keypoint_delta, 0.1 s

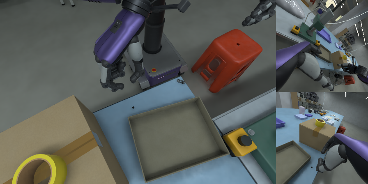R -51 468 261, 12 95 -29, -83 -7 -56, 12, tips 30 54 196, 30 109 198, 11 76 130, -17 70 116, -37 68 104. L 412 336 593, -94 17 -30, -34 -35 87, 168, tips 26 18 216, 37 -182 218, 7 -183 219, -22 -184 213, -49 -181 180. Camera 669, -2 90 44, 100 2 0

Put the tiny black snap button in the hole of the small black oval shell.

R503538491489505516497506520t500500500i500500500m500500500r500501500l500500500 L500500500500500501500500500t500500500
